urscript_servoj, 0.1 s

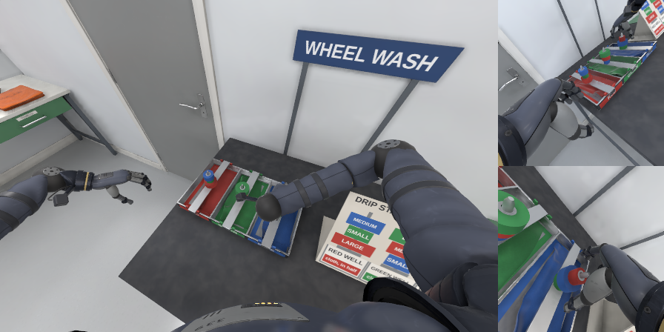R joints 73 31 -115 119 31 -105 125, 423 -175 114, -1 -23 -97, 87 -49 11, 96, tips 15 -12 123, 24 106 124, 6 106 126, -10 40 66, -21 39 59. L joints 42 64 -55 75 130 -64 -70, 504 343 166, -10 -34 -93, -50 83 -25, 60, tips 15 -9 124, 21 -84 125, 4 -84 125, -13 -84 122, -27 -86 109. Torso joints 848. Base. Head -8 50. Camera 127 -10 715, 64 -9 -77, -14 -99 0
servoj([1.2759, 0.5367, -2.0152, 2.0789, 0.5463, -1.8269, 2.1827]) # right
rq_move(0) # right
set_thumb([0.015, -0.012, 0.123]) # right
set_index([0.024, 0.106, 0.124]) # right
set_middle([0.006, 0.106, 0.126]) # right
set_ring([-0.010, 0.040, 0.066]) # right
set_little([-0.021, 0.039, 0.059]) # right
servoj([0.7337, 1.1238, -0.9580, 1.3058, 2.2649, -1.1174, -1.2162]) # left
rq_move(95) # left
set_thumb([0.015, -0.009, 0.124]) # left
set_index([0.021, -0.084, 0.125]) # left
set_middle([0.004, -0.084, 0.125]) # left
set_ring([-0.013, -0.084, 0.122]) # left
set_little([-0.027, -0.086, 0.109]) # left
set_torso([0.848])
set_base([0.000, 0.000, 0.0000])
set_head([-0.1383, 0.8726])

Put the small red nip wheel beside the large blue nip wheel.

servoj([1.2831, 0.5401, -2.0081, 2.0893, 0.5539, -1.8347, 2.1788]) # right
set_thumb([0.015, -0.011, 0.124]) # right
set_index([0.024, 0.106, 0.125]) # right
set_middle([0.006, 0.105, 0.125]) # right
rq_move(97) # left
set_base([0.000, 0.000, -0.0001])
